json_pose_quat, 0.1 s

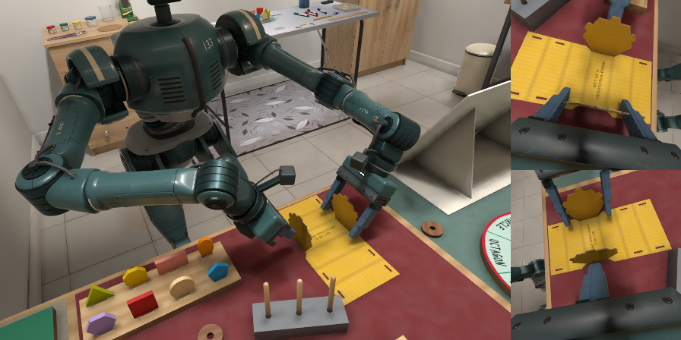R 561 -75 57, 11 57 -81, 98 -20 0, 0. L 586 52 27, -11 -57 -82, -98 19 0, 83. Base. Camera 903 -384 554, -65 47 -60, 62 78 -6
{"right": {"position": [0.561, -0.075, 0.057], "rotation": [0.194, -0.737, -0.604, -0.235], "gripper": 0.000}, "left": {"position": [0.586, 0.052, 0.027], "rotation": [0.235, 0.605, -0.736, 0.192], "gripper": 0.083}, "base": [0.000, 0.000, 0.000]}

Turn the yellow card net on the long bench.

{"right": {"position": [0.560, -0.076, 0.057]}, "left": {"position": [0.586, 0.053, 0.026], "gripper": 0.081}}
